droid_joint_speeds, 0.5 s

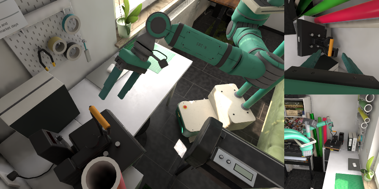R joints -69 104 76 91 113 79 32, 762 355 496, 59 38 -72, 60 39 70, 90. Camera 734 690 985, -13 -55 -83, -99 15 5

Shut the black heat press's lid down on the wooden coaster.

[0.00, 0.02, -0.01, 0.01, -0.02, 0.02, 0.00, 0.30]
